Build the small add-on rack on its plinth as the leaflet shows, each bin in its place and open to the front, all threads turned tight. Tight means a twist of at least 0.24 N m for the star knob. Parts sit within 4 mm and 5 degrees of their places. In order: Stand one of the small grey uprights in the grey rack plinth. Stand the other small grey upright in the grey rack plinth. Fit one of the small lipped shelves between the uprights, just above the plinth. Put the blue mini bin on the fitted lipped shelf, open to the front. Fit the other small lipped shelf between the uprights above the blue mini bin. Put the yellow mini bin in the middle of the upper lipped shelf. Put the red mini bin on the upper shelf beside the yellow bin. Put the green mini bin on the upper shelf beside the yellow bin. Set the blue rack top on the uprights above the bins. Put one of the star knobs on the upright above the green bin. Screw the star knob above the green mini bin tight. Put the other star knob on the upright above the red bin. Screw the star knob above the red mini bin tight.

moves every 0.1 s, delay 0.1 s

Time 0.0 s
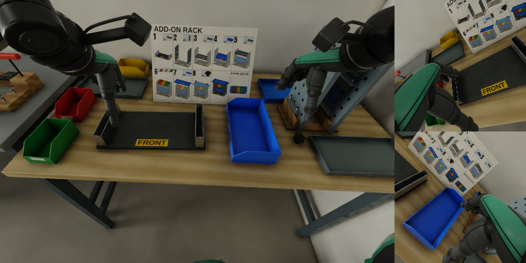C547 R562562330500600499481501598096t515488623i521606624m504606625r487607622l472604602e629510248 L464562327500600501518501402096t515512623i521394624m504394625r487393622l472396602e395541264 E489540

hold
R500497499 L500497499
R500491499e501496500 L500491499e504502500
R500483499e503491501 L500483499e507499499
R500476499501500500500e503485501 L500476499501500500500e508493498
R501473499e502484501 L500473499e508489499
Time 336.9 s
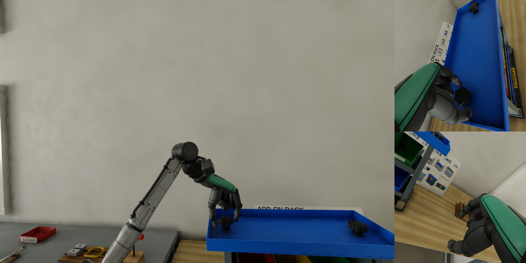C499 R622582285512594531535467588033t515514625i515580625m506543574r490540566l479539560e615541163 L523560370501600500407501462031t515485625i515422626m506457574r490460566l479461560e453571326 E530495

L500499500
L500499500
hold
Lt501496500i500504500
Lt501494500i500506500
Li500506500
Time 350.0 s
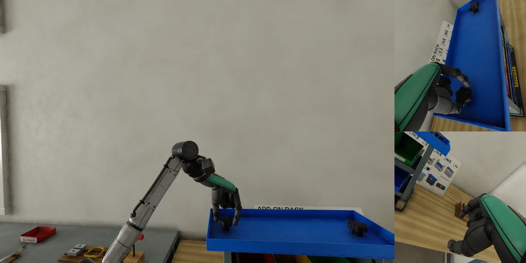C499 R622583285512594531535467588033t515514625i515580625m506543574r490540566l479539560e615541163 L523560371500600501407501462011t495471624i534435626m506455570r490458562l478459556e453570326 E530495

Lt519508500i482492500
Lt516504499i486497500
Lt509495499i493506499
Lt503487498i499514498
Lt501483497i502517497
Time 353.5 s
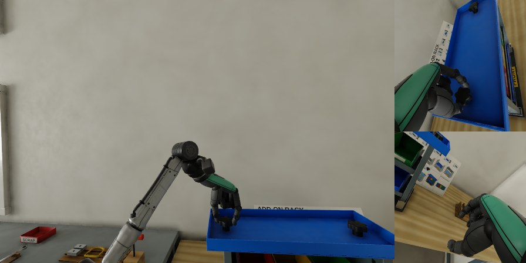C499 R622582285512594531535467587033t515514625i515580625m506543574r490540566l479539560e615541164 L523560371500600501407501462008t499469624i530436626m506455570r490458562l478459556e453571326 E530495

Lt495501500i504498500
Lt499503500i500496500
Lt507508500i493492500
Lt516510500i485491500
Lt520508499i482493499
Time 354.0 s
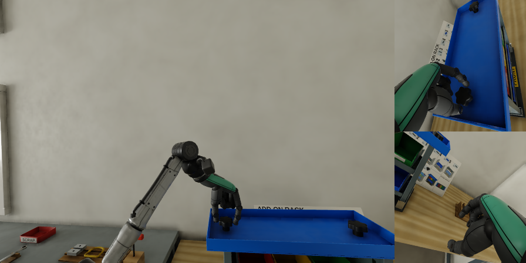C499 R622583285512594531535467588033t515514625i515580625m506543574r490540566l479539560e615541163 L523560371500600501407501462016t500474625i530430626m506455570r490458562l478459556e453570326 E530495

Lt515502499i488499499
Lt508493499i495508499
Lt502486497i500515498
Lt500483497i502518497
Lt497485497
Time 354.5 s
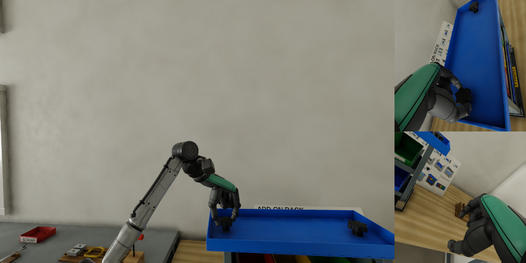C499 R622583285512594531535467588033t515514625i515580625m506543574r490540566l479539560e615541163 L523560371500600501407501462019t517476624i514429625m506455570r490458562l478459556e453570326 E530495

Lt496485496i504517496
Lt495484496
Lt495483496i505518495
Lt495482497i505518496
Lt496481497i505519496
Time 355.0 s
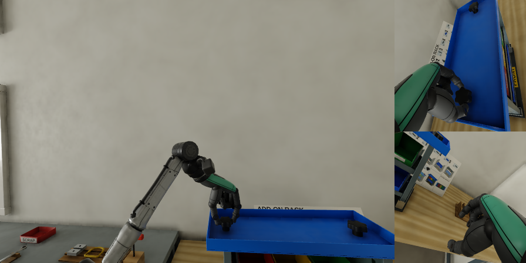C499 R622583285512594531535467588033t515514625i515580625m506543574r490540566l479539560e615541164 L523560371500600501407501462018t509475624i520430626m506455570r490458562l478459556e453571326 E530495

Lt498480498i503519496
Lt501480497i501519495
Lt503481497
Lt496498500i503502500
Lt495501500i503498500
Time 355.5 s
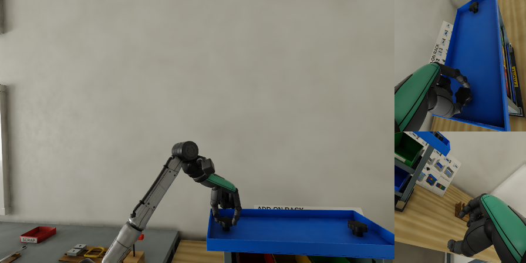C499 R622582285512594531535467588033t515514625i515580625m506543574r490540566l479539560e615541164 L523560371500600501407501462007t499468624i532437625m506455570r490458562l478459556e453571326 E530495

Lt497503500i503497500
Lt504506500i497494500
Lt512509500i488491500
Lt519509500i482492500
Lt517505500i485496500
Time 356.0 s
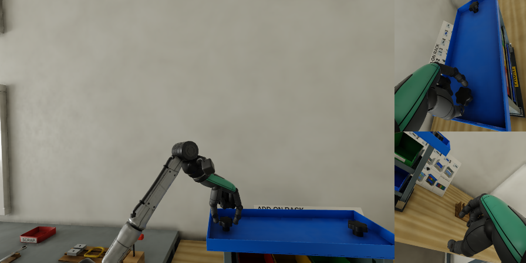C499 R622583285512594531535467588033t515514625i515580625m506543574r490540566l479539560e615541163 L523560371500600501407501462019t504476624i526429626m506455570r490458562l478459556e453570326 E530495

Lt511497499i492504499
L500500500t504488498i498513498
Lt501483497i501518497
Lt497485497
Lt496485496i503517496
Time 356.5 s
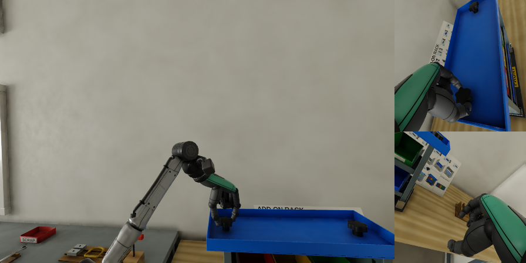C499 R622583285512594531535467588033t515514625i515580625m506543574r490540566l479539560e615541164 L523560371500600501407501462019t517476624i514429626m506455570r490458562l478459556e453571326 E530495

Lt495485496i504517496
Lt495484496i505518495
Lt496482497i506518496
Lt496481497i506518496
Lt497480497i504519495
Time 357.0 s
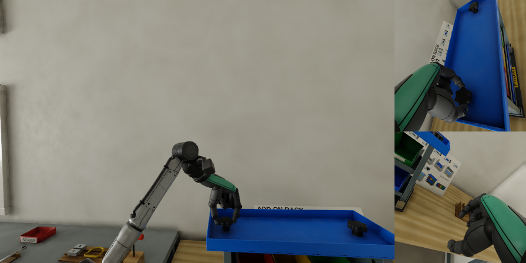C499 R622583285512594531535467588033t515514625i515580625m506543574r490540566l479539560e615541164 L523560371500600501407501462017t508475624i522431626m506455570r490458562l478459556e453571326 E530495

Lt499480497i501519495
Lt502480498i498518496
Lt496496500i503503500
Lt496500500i504500500
Lt496502500i504498500
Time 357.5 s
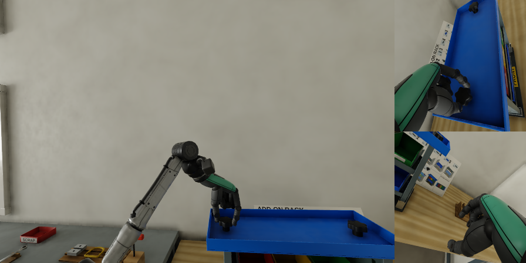C499 R622582285512594531535467587033t515514625i515580625m506543574r490540566l479539560e615541164 L523560371500600501407501462008t498469624i533437626m506455570r490458562l478459556e453571326 E530495

Lt500504500i499496500
Lt508508500i491492500
Lt517509500i483491500
Lt519507500i482493500
Lt513501499i489500499
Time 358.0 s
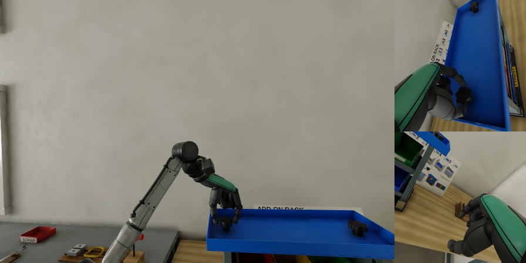C499 R622582285512594531535467588033t515514625i515580625m506543574r490540566l479539560e615541164 L523560371500600501407501462022t508478625i522427626m506455570r490458562l478459556e453571326 E530495

Lt506491498i496509498
Lt502485497i501516497
Lt501483497i502518497
Lt497484497i503517497
Lt496484496i504517496
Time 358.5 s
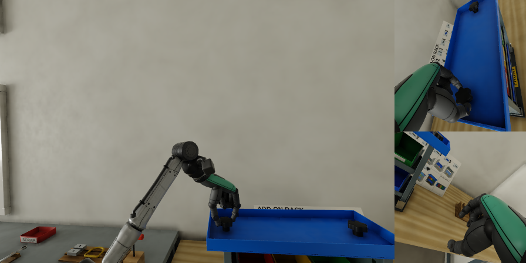C499 R622583285512594531535467588033t515514625i515580625m506543574r490540566l479539560e615541163 L523560371500600501407501462019t517476624i514429626m506456570r490458562l478459556e453571326 E530495

Lt495484496i505518496
Lt495483496i505518495
Lt496481496i505519495
Lt497480497i504519495
Lt499479498i502519496
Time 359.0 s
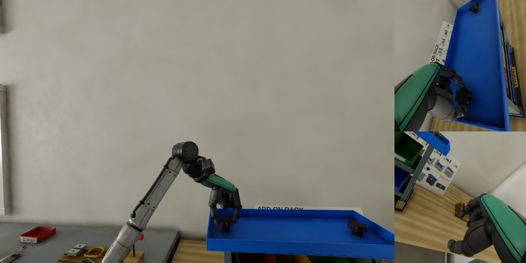C499 R622583285512594531535467588033t515514625i515580625m506543574r490540566l479539560e615541164 L523560371500600501407501462016t505474624i524432626m506455570r490458562l478459556e453571326 E530495

Lt502480498i500518496
Lt504481498i497518496
Lt497498500i504502500
Lt495502500i504498500
Lt498503500i502496500
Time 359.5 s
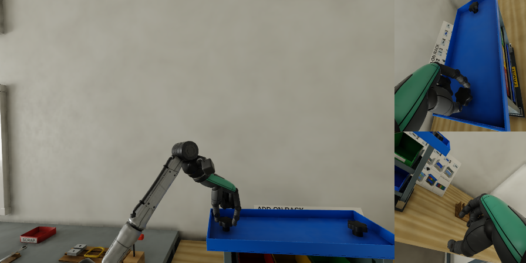C499 R622582285512594531535467587033t515514625i515580625m506543574r490540566l479539560e615541164 L523560371500600501407501462008t497469624i533437626m506455570r490458562l478459556e453571326 E530495

Lt505507500i495493500
Lt514509500i486491500
L500500499t519508499i481493499
Lt516504499i486498499
Lt509496499i494505499
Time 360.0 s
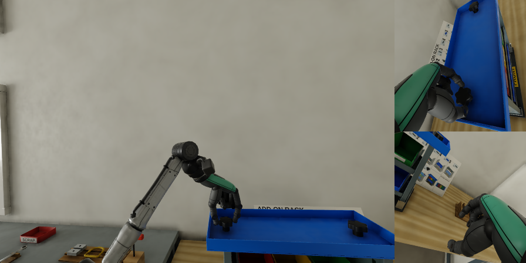C499 R622582285512594531535467588033t515514625i515580625m506543574r490540566l479539560e615541164 L523560371500600501407501462024t511479624i518426626m506455570r490458562l478459556e453571326 E530495

Lt503487498i500514498
Lt501483497i502518497
Lt497484497i502518497
Li503517497
Lt495484496i504518496
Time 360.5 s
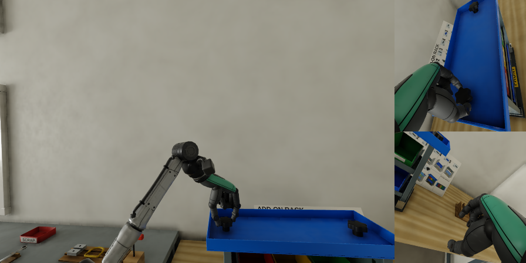C499 R622583285512594531535467588033t515514625i515580625m506543574r490540566l479539560e615541164 L523560371500600501407501462019t516476624i514428626m506455570r490458562l478459556e453571326 E530495

Lt495483496i505518495
Lt496482496i506519495
Lt496480497i505519495
Lt498479497i503519495
Lt500479498i501519496
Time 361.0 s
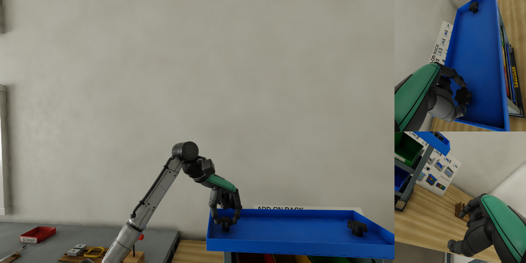C499 R622583285512594531535467588033t515514625i515580625m506543574r490540566l479539560e615541164 L523560370500600501407501462015t504473624i525432626m506455570r490458562l478459556e453571326 E530495

Lt503480498
Lt497497500i504503500
Lt496501500i504499500
Lt496502500i503498500
Lt502505500i498495500
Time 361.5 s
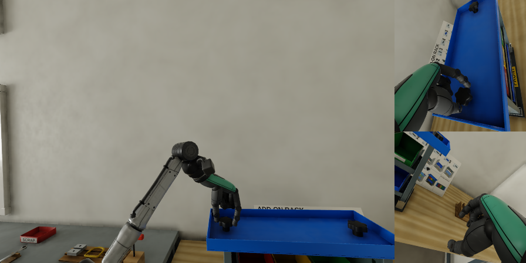C499 R622583285512594531535467588033t515514625i515580625m506543574r490540566l479539560e615541164 L523560371500600501407501462009t496470624i534436626m506455570r490458562l478459556e453571326 E530495

Lt511508500i490491500
Lt518509500i482491500
Lt518507499i483494499
Lt511499499i490502499
Lt505490498i497511498
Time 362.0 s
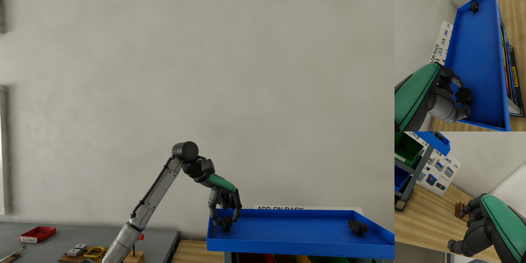C499 R622582285512594531535467588033t515514625i515580625m506543574r490540566l479539560e615541164 L523560371500600501407501462025t514480624i516425626m506455570r490458562l478459556e453571326 E530495

Lt501483497i501517497
Lt498484497i503518497
Lt497484497
Lt496484496i504518496
Lt496483496i504518495
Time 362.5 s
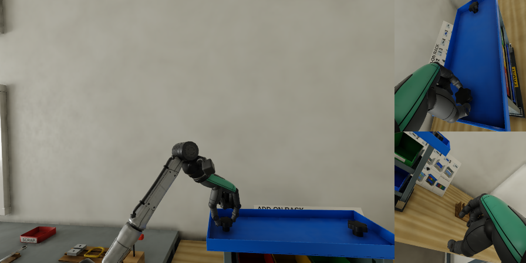C499 R622583285512594531535467588033t515514625i515580625m506543574r490540566l479539560e615541164 L523560371500600501407501462019t514476624i515429626m506455570r490458562l478459556e453571326 E530495

Lt496482496i505518495
Lt497481497i506519496
Lt498479497
Lt500479498i502519496
Lt502480497i499519495
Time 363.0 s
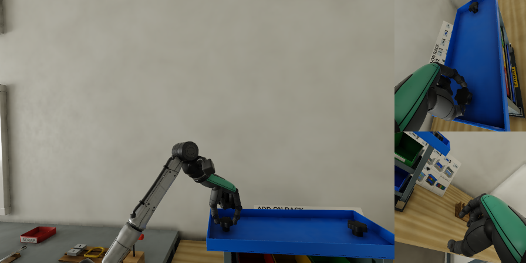C499 R622582285512594531535467588033t515514625i515580625m506543574r490540566l479539560e615541164 L523560370500600501407501462013t503473624i527433626m506455570r490458562l478459556e453571326 E530495

Lt496495500i504505500
Lt496499500i503501500
Lt496501500i503498500
Lt499503499i500496499
Lt507507500i493492500
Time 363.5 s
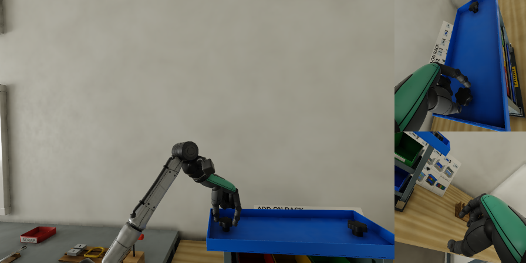C499 R622583285512594531535467588033t515514625i515580625m506543574r490540566l479539560e615541164 L523560371500600501407501462010t495470624i534436626m506455570r490458562l478459556e453571326 E530495

Lt516510500i485491500
Lt520508500i482493500
Lt515502499i488499499
L500500500t507493499i495507499
Lt502485498i500515498
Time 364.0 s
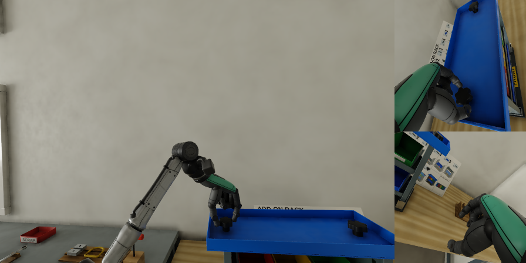C499 R622583285512594531535467588033t515514625i515580625m506543574r490540566l479539560e615541164 L523560371500600501407501462023t516479624i515426625m506455570r490458562l478459556e453571326 E530495

Lt501483497i502518497
Lt497484497i503518497
Lt496484496
Lt495483496i504518496
Lt495482496i505519495
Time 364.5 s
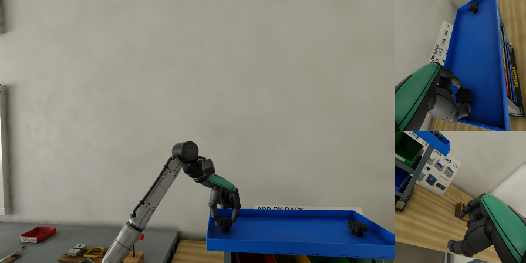C499 R622583285512594531535467588033t515514625i515580625m506543574r490540566l479539560e615541164 L523560371500600501407501462020t514476624i516428626m506455570r490458562l478459556e453571326 E530495

Lt496481496i506519495
Lt497480497i505519495
Lt498479497i502519495
Lt501479498i500519496
Lt503480498i497518496
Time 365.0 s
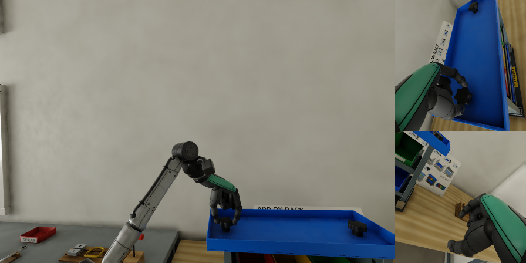C499 R622582285512594531535467587033t515514625i515580625m506543574r490540566l479539560e615541164 L523560371500600501407501462012t501471624i529434626m506455570r490458562l478459556e453571326 E530495

Lt496497500i503502500
Lt496501500i504499500
Lt498503500i503497500
Lt504506500i497494500
Lt512509500i488491500
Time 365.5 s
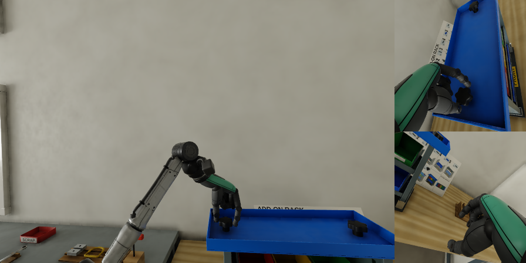C499 R622583285512594531535467588033t515514625i515580625m506543574r490540566l479539560e615541163 L523560371500600501407501462011t495471624i535435626m506455570r490458562l478459556e453571326 E530495

Lt518509500i481492500
Lt517504499i485496499
Lt510497499i492504499
Lt504488498i498512498
Lt501483497i501518497
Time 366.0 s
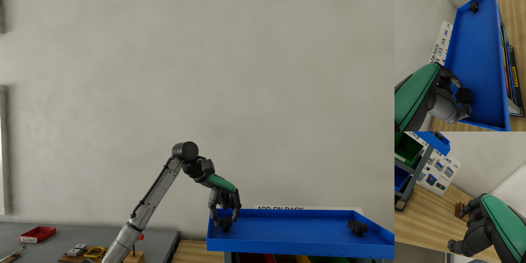C499 R622583285512594531535467588033t515514625i515580625m506543574r490540566l479539560e615541164 L523560371500600501407501463022t516478624i515427626m506455570r490458562l478459556e453571326 E530495

Lt497483497i502518497
Lt497484496i503518496
Lt496483496i504518496
Lt496483496i506518495
Lt496481496i506519495
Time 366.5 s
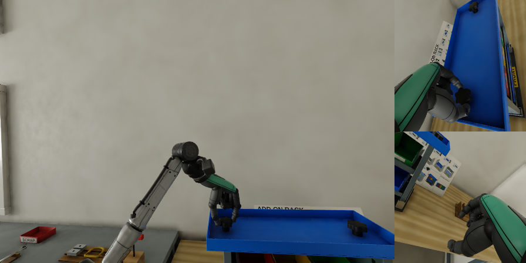C499 R622583285512594531535467588033t515514625i515580625m506543574r490540566l479539560e615541164 L523560371500600501407501462020t513477624i516429626m506455570r490458562l478459556e453571326 E530495

Lt496480496i505519495
Lt498479497i503519495
Lt500479498i501519496
Lt502480498i498519496
Lt496496500i503504500
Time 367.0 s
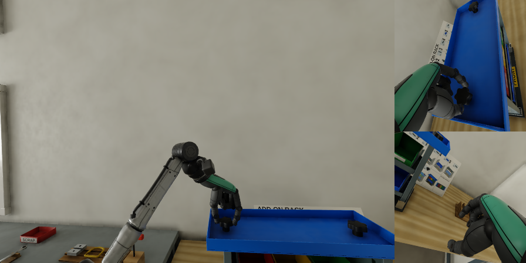C499 R622582285512594531535467587033t515514625i515580625m506543574r490540566l479539560e615541164 L523560371500600501407501462011t500471624i530435626m506455570r490458562l478459556e453571326 E530495

Lt496499500i504500500
Lt496501500i504499500
Lt500503500i499496500
Lt509508500i491492500
Lt517509500i483491500
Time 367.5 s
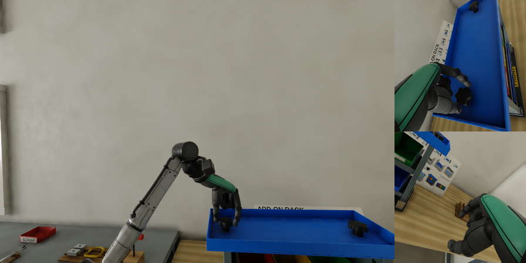C499 R622583285512594531535467588033t515514625i515580625m506543574r490540566l479539560e615541163 L523560371500600501407501462012t496471625i533434626m506455570r490458562l478459556e453571326 E530495

Lt519507499i482494499
Lt513501499i489500499
Lt507492498i497509498
Lt502484497i501516498
Lt501482497i502518497
Lt497483497
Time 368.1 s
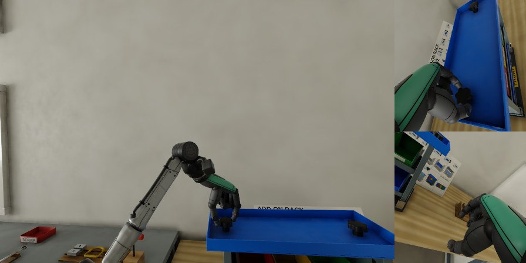C499 R622583285512594531535467588033t515514625i515580625m506543574r490540566l479539560e615541163 L523560371500600501407501463021t516478624i514428626m506455570r490458562l478459556e453571326 E530495

Lt496483496i504518496
Lt495482496i505519496
Lt496481496i506519495
Lt496480496i505520495
Lt497479497i504520495
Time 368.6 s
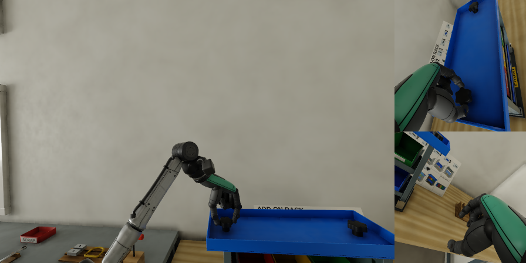C499 R622583285512594531535467588033t515514625i515580625m506543574r490540566l479539560e615541164 L523560371500600501407501462019t508476624i521429626m506455570r490458562l478459556e453571326 E530495

Lt499478497i502520495
Lt502479498i500519496
Lt505480498i497518496
Lt497498500i503502500
Lt496501500i503498500
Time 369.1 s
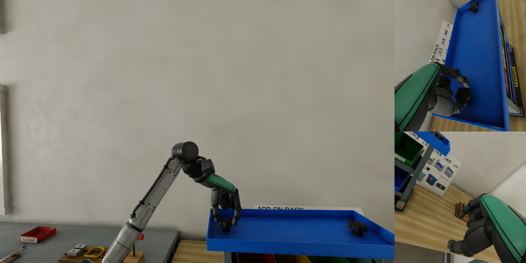C499 R622582285512594531535467587033t515514625i515580625m506543574r490540566l479539560e615541164 L523560371500600501407501462007t497468624i533437626m506455570r490458562l478459556e453571326 E530495

Lt498503500i501496500
Lt505507500i494493500
Lt514509500i486491500
Lt520509500i482493500
Lt516504499i486498499
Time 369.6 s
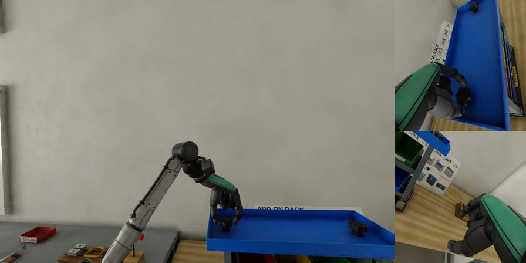C499 R622583285512594531535467588033t515514625i515580625m506543574r490540566l479539560e615541163 L523560371500600501407501462020t505476625i524428626m506455570r490458562l478459556e453571326 E530495

Lt509496499i494505499
L500500500t503486498i499514498
Lt501482497i502518497
Lt497483496i502518496
Li503518496
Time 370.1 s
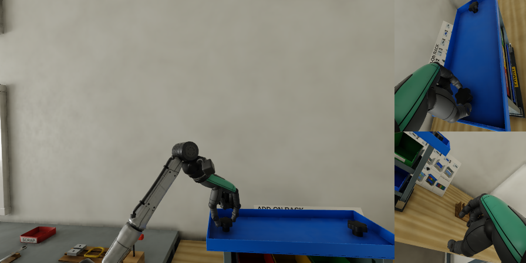C499 R622583285512594531535467588033t515514625i515580625m506543574r490540566l479539560e615541164 L523560371500600501407501463020t517477624i514428626m506455570r490458562l478459556e453571326 E530495

Lt495483496i504518496
Lt495482496i506519495
Lt495481496i506519495
Lt496480496i505520495
Lt498479497i503520495
